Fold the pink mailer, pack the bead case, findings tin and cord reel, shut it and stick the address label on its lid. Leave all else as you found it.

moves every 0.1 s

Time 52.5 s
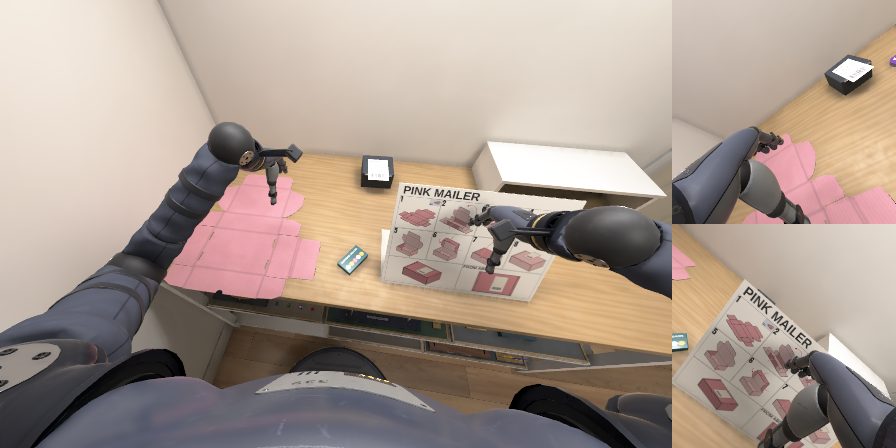C555 R585606309500600500508500600096t515488623i521606624m504606625r487607622l472604602e645555231 L467608357500600500492500400096t515512623i521394624m504394625r487393622l472396602e410601290 E505555

hold
E491500
E470500
E448500
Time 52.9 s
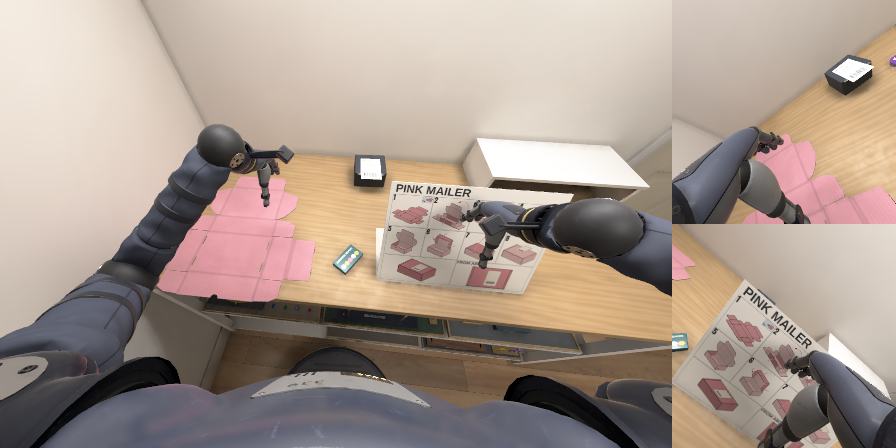C555 R580606314500600500501500600096t515488623i521606624m504606625r487607622l472604602e644555240 L458608354500600500499500400096t515512623i521394624m504394625r487393622l472396602e406601284 E501555

E441500
E455500
hold
hold
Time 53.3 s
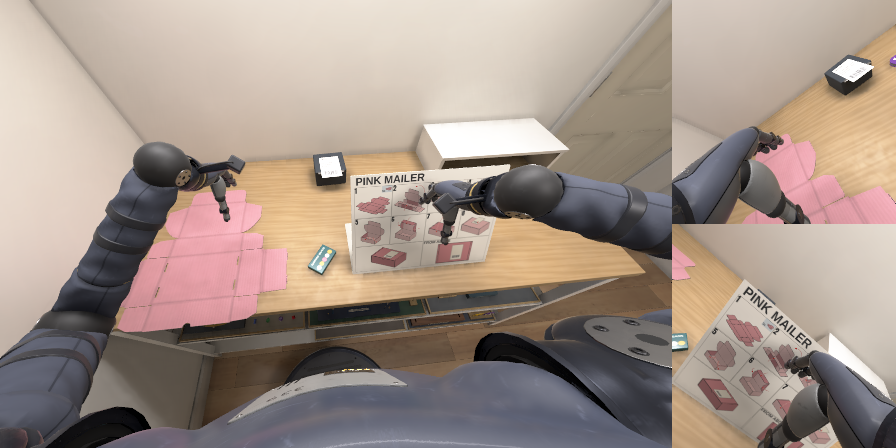C555 R563606327500600500483500599096t515488623i521606624m504606625r487607622l472604602e640555266 L436608343500600500517500401096t515512623i521394624m504394625r487393622l472396602e398601264 E490555

hold
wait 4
Rr500499500
Ri501500500m501500500r500482501l500495503
Ri502500500r501452490l503467506
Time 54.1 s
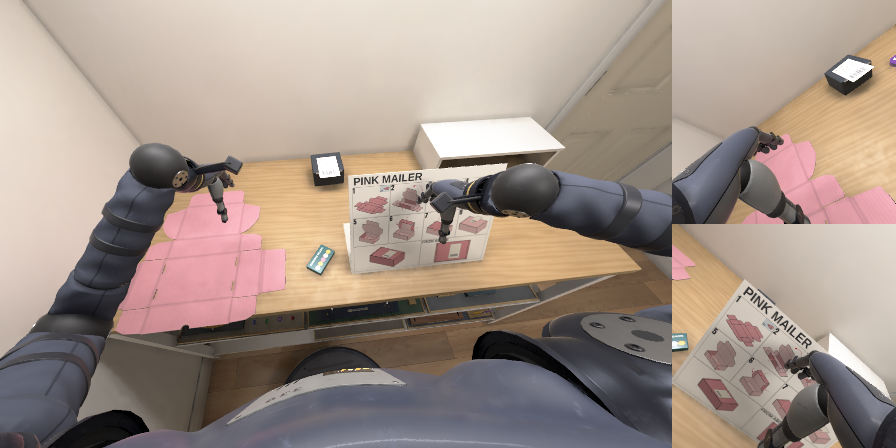C555 R562606327500600500482500598096t515488623i522605624m504606625r487597623l472602604e640555266 L436608343500600500518500402096t515512623i521394624m504394625r487393622l472396602e398601264 E490555

Rm502500500r502437461l507440489
Rr502454449l507441460
Ri501500500r502480458l503468454
Rr501497482l501493468
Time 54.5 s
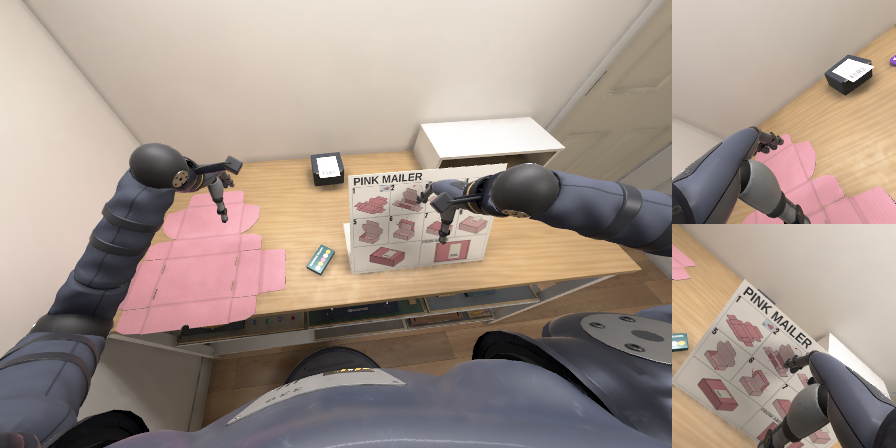C555 R562606327500600500482500598096t515488623i523605624m506606625r490540572l478538567e640555266 L436608343500600500518500402096t515512623i521394624m504394625r487393622l472396602e398601264 E490555

Rl501501491
R500498500t500503501i500494501m500497500r500500495l500501496
R498480502496502499500t500511501i500485501m500488500r500501496
R495460505492504499500t500511501i500486501
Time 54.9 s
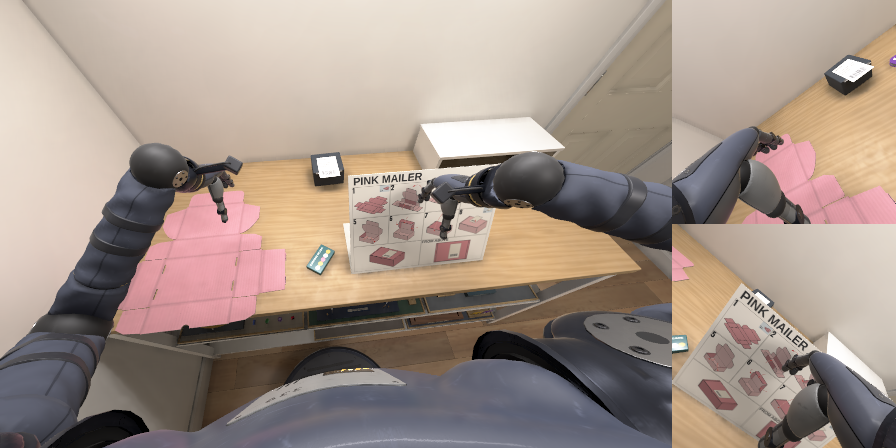C555 R562600327501600496485504599088t515494625i523595626m506599625r490540567l478539560e639556268 L435608343500600500518500402096t515512623i521394624m504394625r487393622l472396602e398601264 E490555

R492453513490504499500t500513500i500489500m500488500
R490457521489504498500t500511500i500489500m500488500
R488472534488502498500t500513500i500489500m500488500
R486489546489501498500t500514500i500489500m500488500
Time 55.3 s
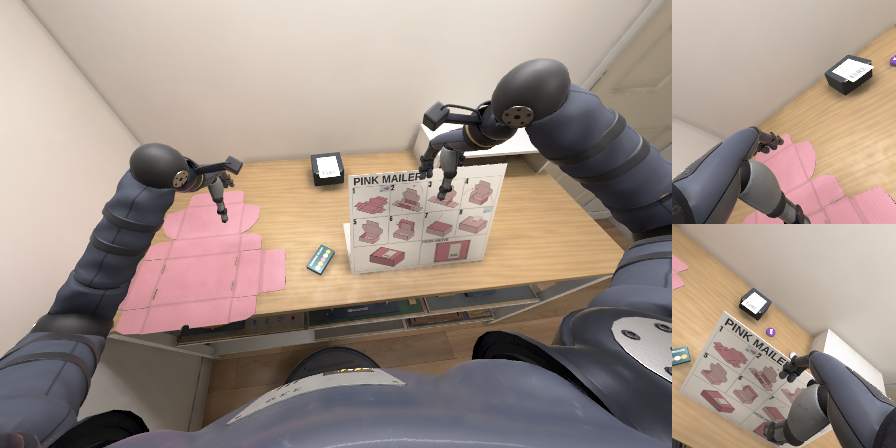C555 R558586336502598482489518598063t515507624i524583626m506586625r490540566l478539560e628566289 L436608343500600500518500402096t515512623i521394624m504394625r487393622l472396602e398601264 E490555

R485499552489500499500i500495500m500494500e463503545
R486503551490500499500t500503500i500496500m500495500e467494537
R490515537493500499500t500502500m500496500e477498523
R493529520496500499500t500505499i500495499m500496499r500500499l501500499
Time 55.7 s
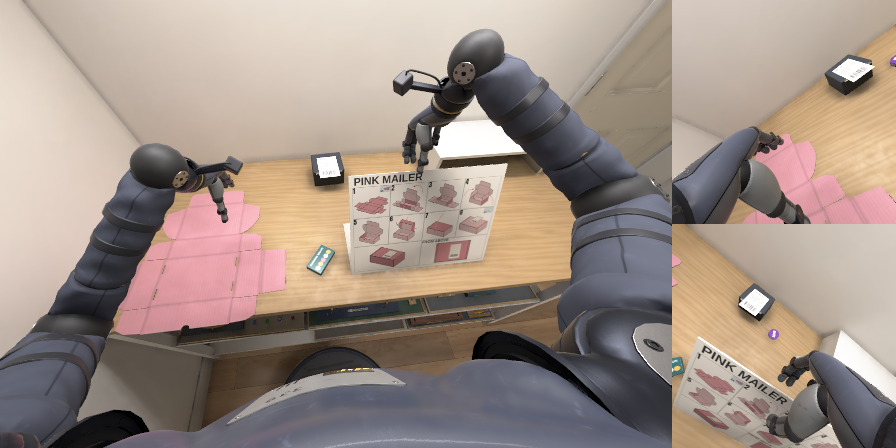C555 R553588355503595467490533594047t515515624i524577626m506578625r490540566l478539560e614566304 L436608343500600500518500402096t515512623i521394624m504394625r487393622l472396602e398601263 E490555

R497530506t500501500i500500499m500498500l501500500
R500522497500500500500t500501500i500501500
R501517494
R501515494
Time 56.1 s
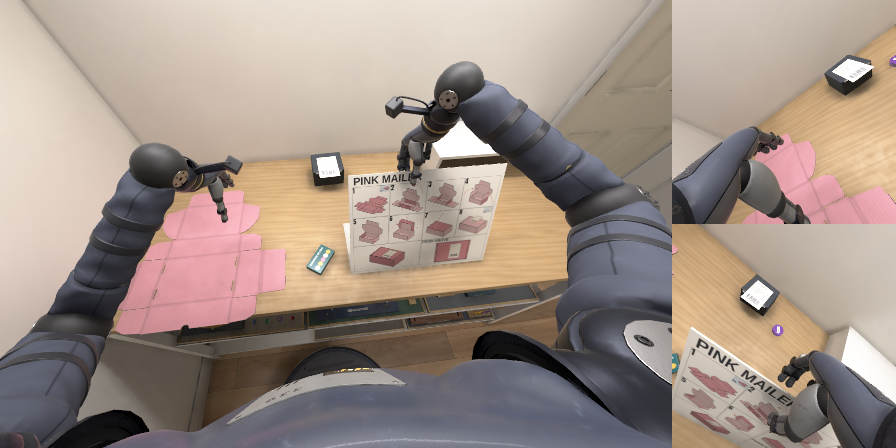C555 R552599355504594466490534593044t515518624i524576625m506577625r490540566l479539560e614570303 L435608343500600500518500402096t515512623i521394624m504394625r487393622l472396602e398601264 E490555

R500510496
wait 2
R500500500
Rt500503500i500497500m500497500
Rt500505500i500495500m500495500
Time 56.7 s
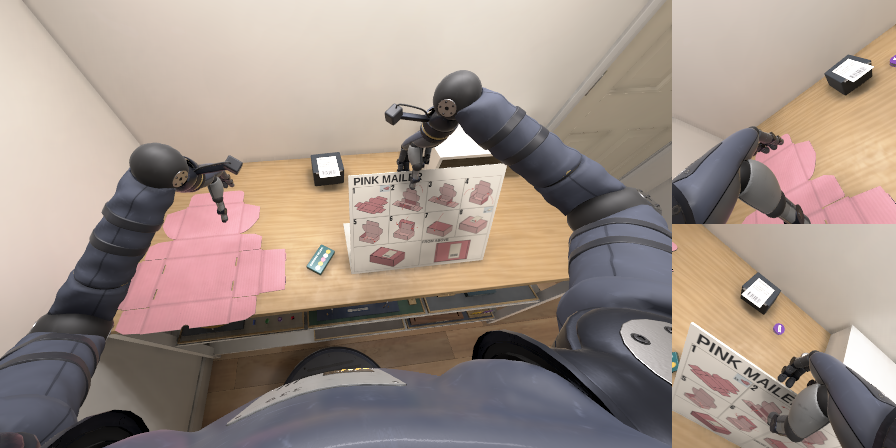C555 R552601354504594466490534593041t515519624i524575625m506575625r490540566l479539560e615571302 L436608343500600500518500402096t515512623i521394624m504394625r487393622l472396602e398601264 E490555

Ri500495500m500495500
Rt500504500i500495500m500495500
Rt500504500i500495500m500495500
Ri500495500m500495500
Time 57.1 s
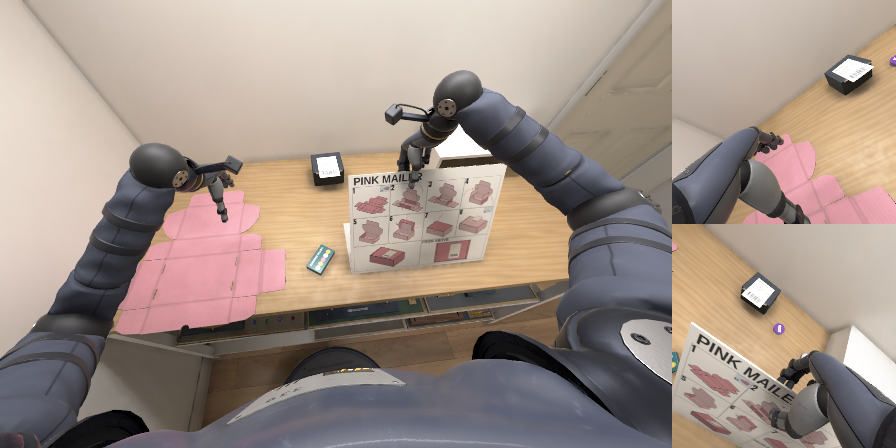C555 R552601354504594466490534593030t515524624i524569625m506569625r490540566l479539560e615571302 L436608343500600500518500402096t515512623i521394624m504394625r487393622l472396602e398601264 E490555

Rt500504500i500495500m500495500
Rt500504500i500495500m500495500
Rt500504500i500495500m500495500
Rt500504500i500495500m500495500
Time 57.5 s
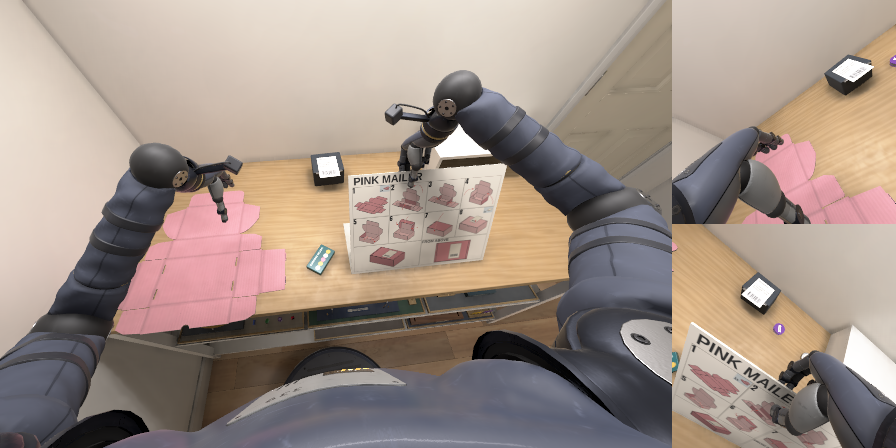C555 R552601354504594466490534593019t515528624i524563626m506563625r490540566l479539560e615571302 L436608343500600500518500402096t515512623i521394624m504394625r487393622l472396602e398601264 E490555

Rt500504500i500494500m500495500
Rt500504500i500494500m500495500
Rt500504500i500494500m500495500
Rt500504500i500494500m500495500
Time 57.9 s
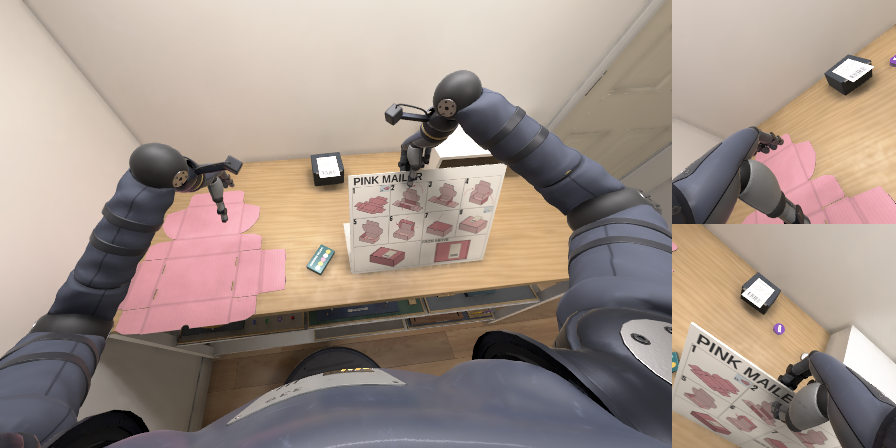C555 R552601354504594466490534593008t516533624i524556626m506557626r490540566l479539560e615571302 L436608343500600500518500402096t515512623i521394624m504394625r487393622l472396602e398601264 E490555

Rt499505500i500494500m500495500
Rt499505500m500495500
Rt500505500i500498499
Rt500505500
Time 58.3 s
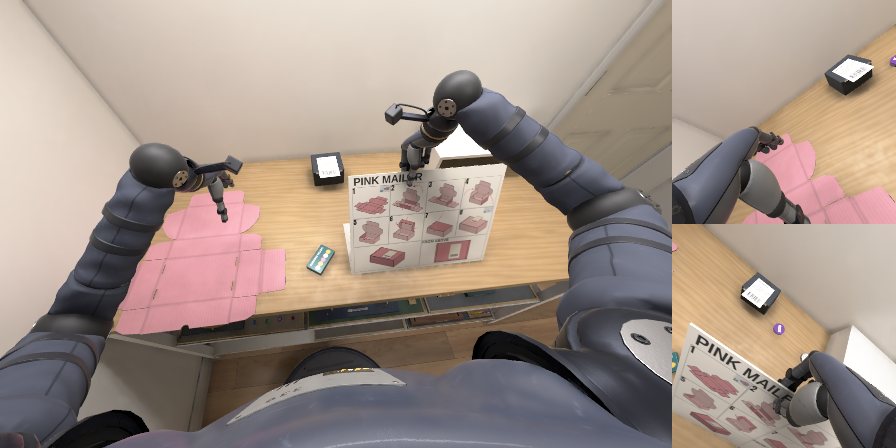C555 R552601354504594466490534593001t515537625i524552626m506553626r490540566l479539560e615571302 L436608343500600500518500402096t515512623i521394624m504394625r487393622l472396602e398601264 E490555

Rt501506498i499495498m500497498l500500499
Rt501512495i498491497m500494496r500500497l500500497
Rt502517493i497489496m500491495
Rr500500497
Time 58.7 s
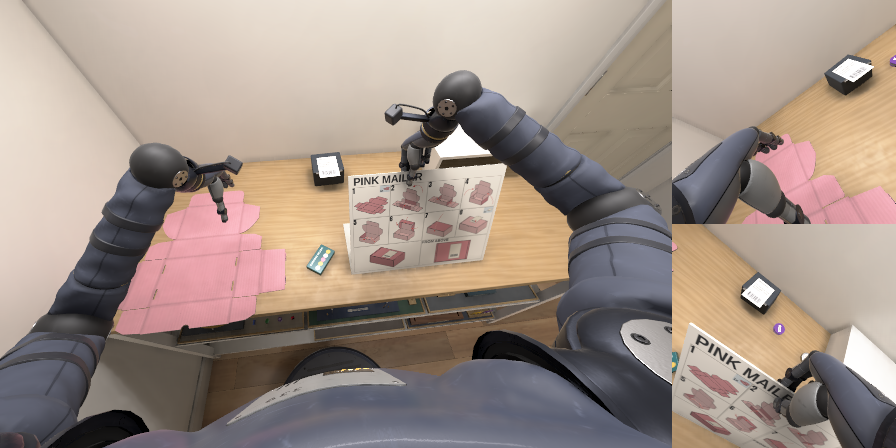C555 R552601354504594466490534593000t515538624i524551626m507552625r490540563l479540557e615571302 L436608343500600500518500402096t515512623i521394624m504394625r487393622l472396602e398601264 E490555

Rm499492496r500500497l501500498
Rl501501498
Rr500500497l501501498
R501500500r500500497l500500498
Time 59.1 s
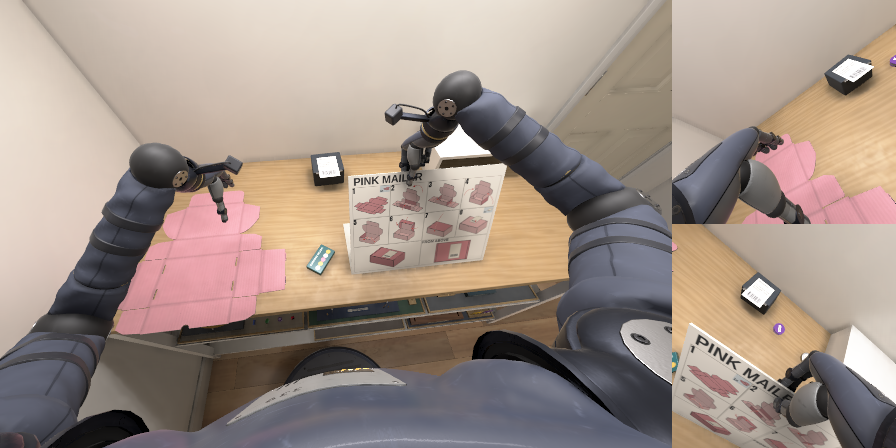C555 R552601354504594466490534593000t515538624i524551626m506551625r490540560l479540555e615571302 L436608343500600500518500402096t515512623i521394624m504394625r487393622l472396602e398601264 E490555

R506500500
R511499501r500501497l500500498
R514499501
R515499501
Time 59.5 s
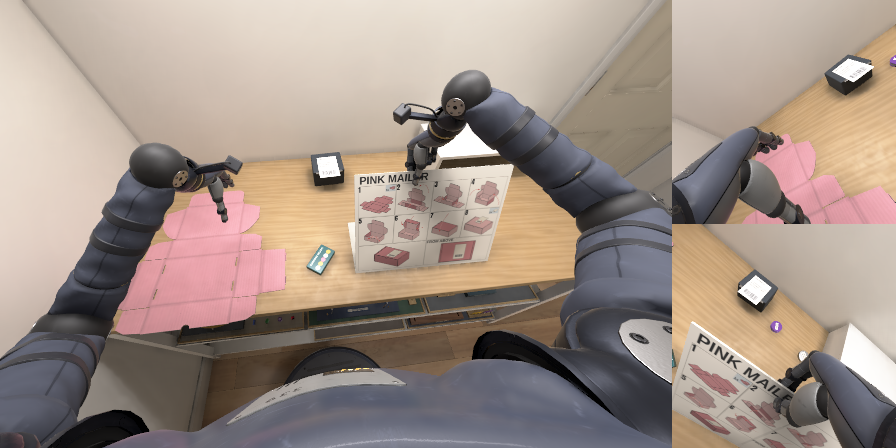C555 R556601355504594466490534593000t515538624i524551626m506551625r490541557l479540553e617571300 L436608343500600500518500402096t515512623i521394624m504394625r487393622l472396602e398601264 E490555

R509500501r499501499l500501498
hold
R500499500
Rr500502499
hold
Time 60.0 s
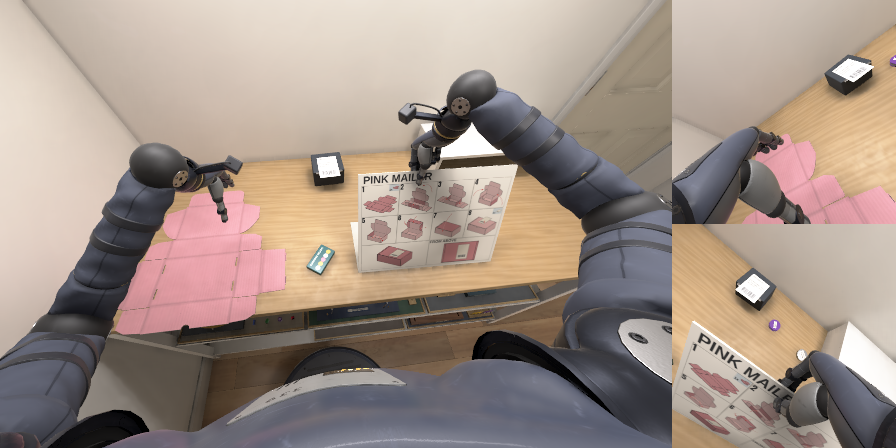C555 R558601355503594466490534593000t515538624i524551626m506551625r490543556l478541551e619570299 L436608343500600500518500402096t515512623i521394624m504394625r487393622l472396602e398601264 E490555

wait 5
Li501500500r500507501l500501501
Li502500500m501500500r500533498l502518507
Lm502500500r501562474l505549500
Li502500500r502556453l507563474
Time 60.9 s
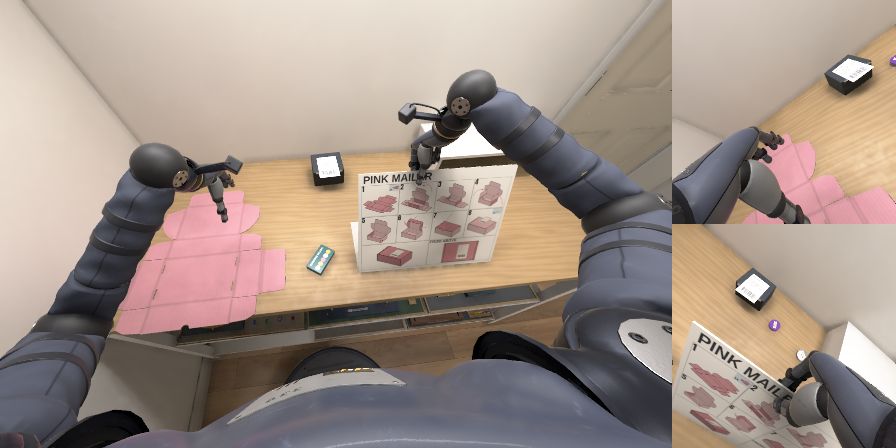C555 R558601355503594466490534593000t515538624i524551626m506551625r490543556l478541551e619570299 L436608343500600500518500402096t515512623i523395624m505394625r489427618l474416609e398601264 E490555

Lr501532449l504545455
Lr501508471l502517458
Lr501501488l500501479
Lr500500495l500500493
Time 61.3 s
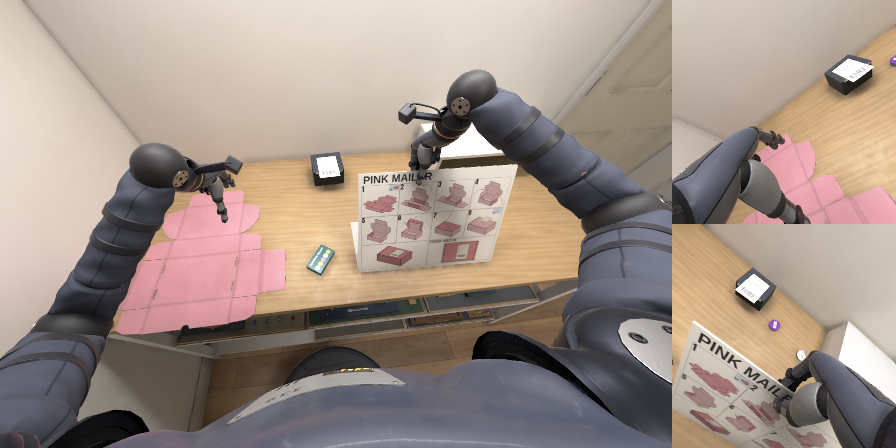C555 R558601355503594466490534593000t515538624i524551626m506551625r490543556l478541551e619570299 L436608343500600500518500402096t515512623i524395624m506394625r490460570l478461562e398601264 E490555

R504499500t503525489i496487495m499489494r500500501 L492503498499500501500t500493501i500510501m500508500l501500497
R513499501500498500500t506537480i494481491m498483489l500500501 L476509495497501504500t500488501i500515501m500512500
R521499502t506537479i494480490m497482489 L464515493496502507500t500488501i500514500m500512500
R525499502500498500500t505537479i494478490r500500499 L460516492495502508500t500487500i500511500m500512500
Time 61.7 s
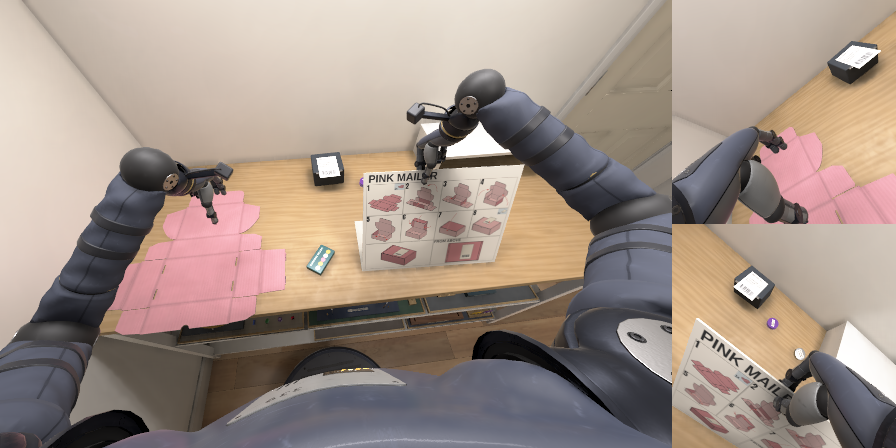C555 R563601356504594466488534593000t516539624i525551626m507551625r490543557l478541551e621569296 L427612341494600496516497401080t515502624i524409625m506404625r490460566l479461560e394600259 E490555

R527499502i493479490m497482489l500501499 L460516492495502507500t500487500i500512500m500512500
R527499503500499500500 L460516492495502507500t500487500i500513500m500512500
R527499503500499500500 L459517493495502508500t500487500i500512500m500512500
R527500503 L459517492495502508500t500489500i500512500m500512500
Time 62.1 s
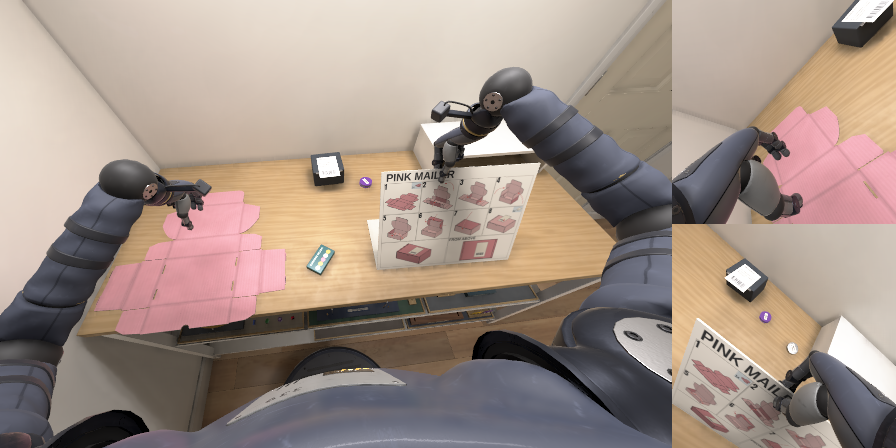C555 R575601357505594466487535593000t516539624i524551626m507550625r490543556l478542551e626567291 L409619338483598489514491401051t515487624i524423625m506419625r490460566l479461560e387597251 E490555

R526500503501498500500 L460516492495502507500t500490500i500512500m500512500
R526499502 L460516492495502507500t500491500i500512500m500512500
R527499502 L460517492496503508500t500491500i500512500m500512500
R527500503500499500500 L460517492496503508500t500490500i500505500m500512500
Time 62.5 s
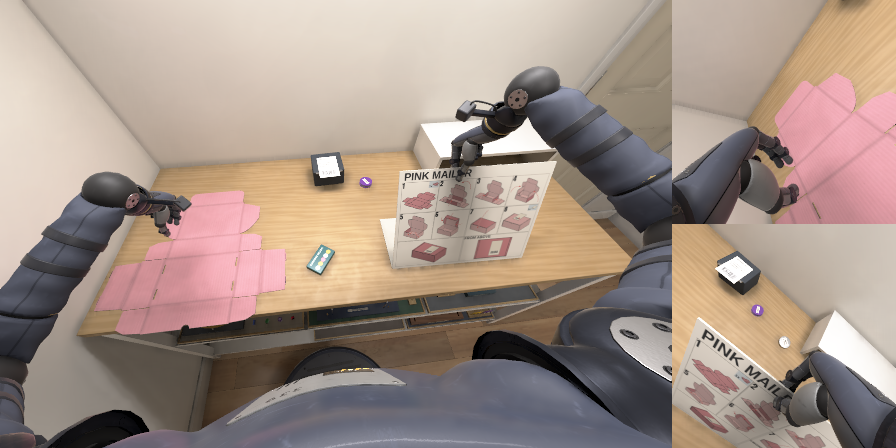C555 R587601358505594466485534593000t516539624i524551626m507550625r490543556l478542551e630565286 L391626334472594483512485402025t515475624i524437626m506434626r490460566l479461560e382593244 E490555

R526500503500498500500 L460517492495502507500t500490500i500506500m500505500
R526499503 L460516493495502507500t500491500m500506500
R527499503500499500500 L460517492495502508500t500496500
R527499502500498500500 L461517492495502508500t500499499i500502499m500502499
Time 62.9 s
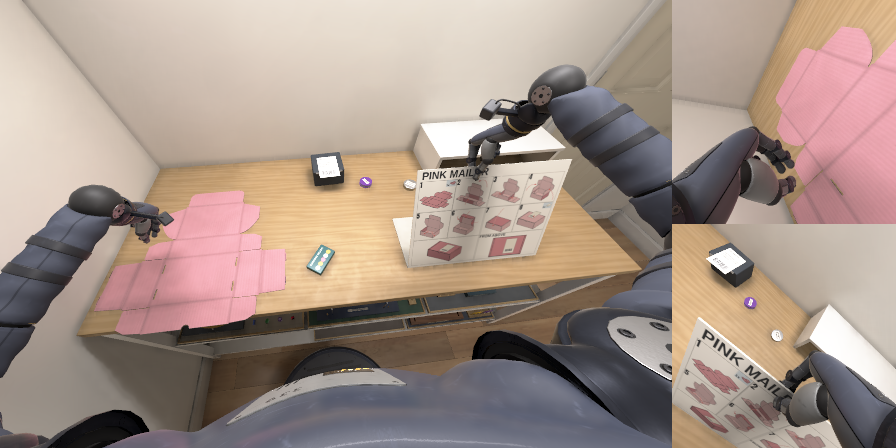C555 R598601359505594466484534592000t516539624i524551626m507550625r490543556l478542551e632563282 L373633331461589477510479403008t515465625i524443626m506442626r490460566l479461560e379590240 E490555

R527500502 L460517492495502508500t501491497i499505498m500505498r500500499l500500499
R526500503 L460517492496502507500t500498500i499500500m501500500r500500501l500501500
R521499502500499499500 L468513494497502506500i500499501l500500501
R511499501 L483507497m500498501r500500501l500500501
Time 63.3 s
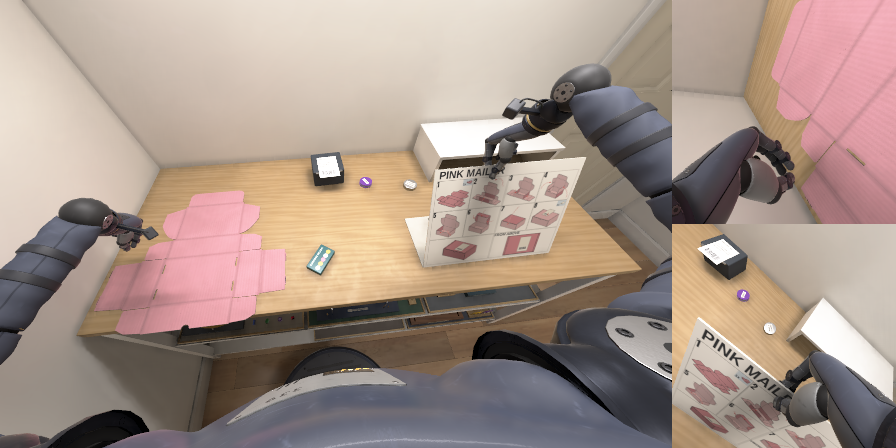C555 R609601360506594466482535592000t516539624i524551626m507550625r490543556l478542551e634562280 L356640327452583472510473404003t515462624i523444625m507444625r490460566l479461560e378589238 E490555

hold
hold
hold
hold
R514499501
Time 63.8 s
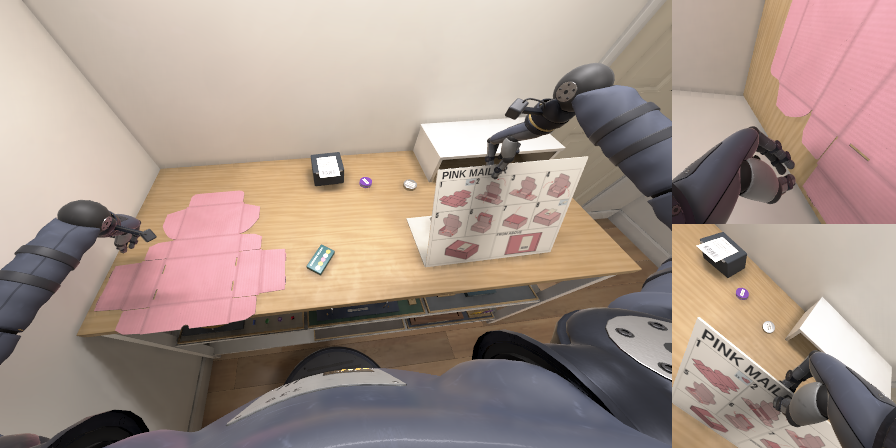C555 R609601361507594466482535592000t516539624i524551626m507550625r490543556l478542551e634562280 L355640327451583472510474404005t515463624i524443626m506443625r490460566l478461560e378589238 E490555

R529499503
R538500504e503493495
R540500504e502493497
R541499504e500497501
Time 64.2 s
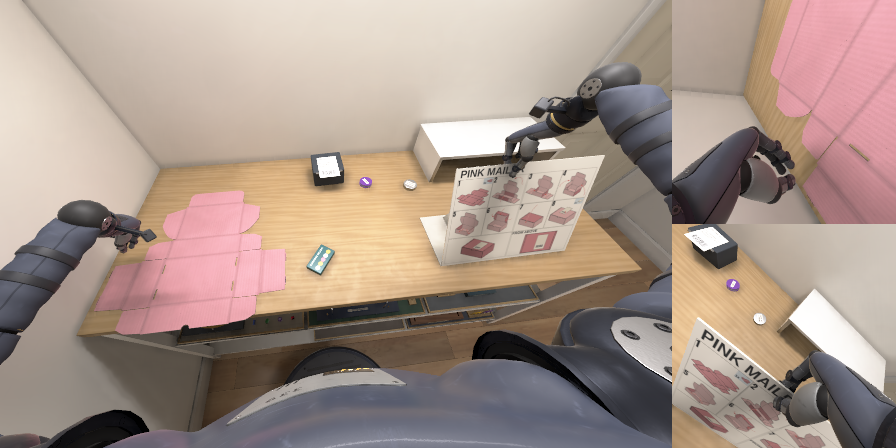C555 R624601362507594466482535592000t516539624i524551626m507550625r490543556l478542551e634560279 L355640327451583472510474404005t515463624i524443626m506443625r490460566l478461560e378589238 E490555

R540499504e498500504
R539499504e497500505
R540499505e494502510
R540500505e492502514
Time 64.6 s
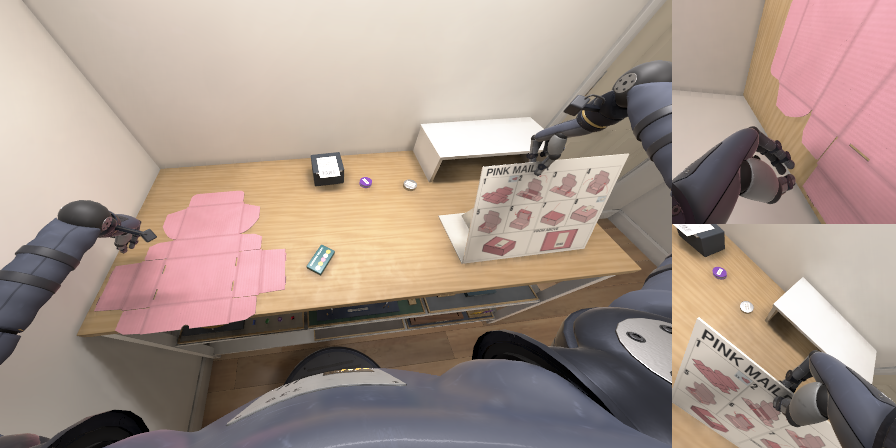C555 R642601364506594466482535592000t516539624i524551626m507550625r490543556l478542551e633560282 L355641327451583472510474404005t515463624i524443626m506443625r490460566l478461560e378589238 E490555

R539500504e491499516
R533500503
R524499503
R513499501
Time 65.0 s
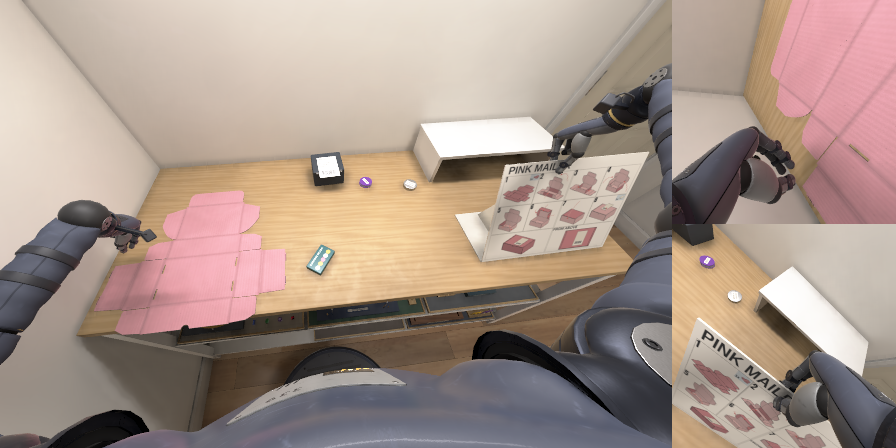C555 R654601366506594466482535592000t516539624i524551626m507550625r490543556l478542551e629559289 L355640327451583472510474404005t515463624i524443626m506443625r490460566l478461560e378589238 E490555

hold
hold
hold
Rt501521492i497490496m498491495
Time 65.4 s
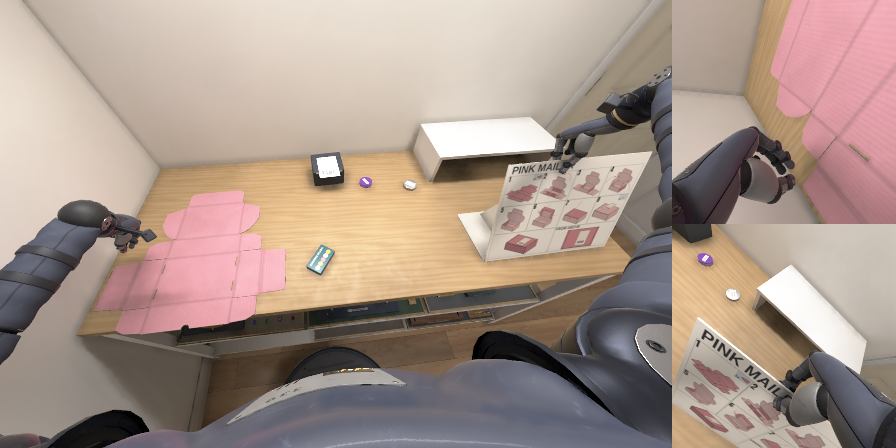C555 R657601366507594466482535592000t516539624i524551626m507550625r490543556l478542551e628559290 L355640327451583472510474404005t515463624i524443626m506443625r490460566l478461560e378589238 E490555

Rt500499500i500501500m500499500
Rt500498500i500501500m500501500
Rt500497499i500503500m501503499
Rt500497500i500503500m501504499
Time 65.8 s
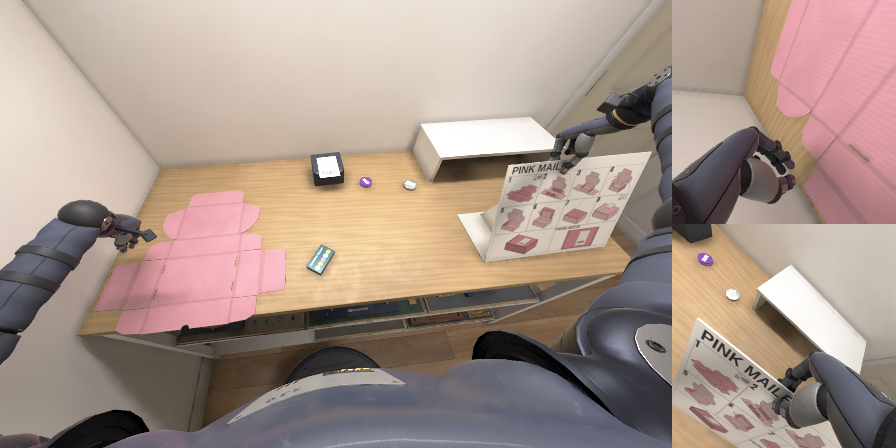C555 R657601366507594466482535592001t516536624i524553626m507552626r490543556l478542551e628559290 L355640327451583472510474404005t515463624i524443626m506443625r490460566l478461560e378589238 E490555

Rt500493500i500510500m500510500r500499502l500499501
Rt500486500i500517500m500517500r500497504l501497503
Rt500479500i500518500m500521500r500498506l501497504
Rt500475500i499521500m500523500r500499504l501498506
